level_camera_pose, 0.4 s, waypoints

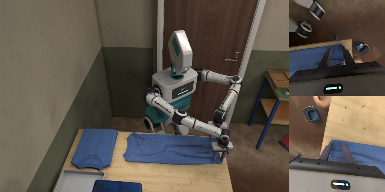R 477 1369 961, 0 100 0, -100 0 -4, 43. L 492 1370 1151, 0 100 0, 100 0 -10, 43. Base. Camera 1387, -2 63 78, 100 3 0
R619842490500600500400500496043 L623842538500600500600500490043 B500500500

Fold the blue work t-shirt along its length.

R618843490500600500400500496033 L621843538500600500600500490033
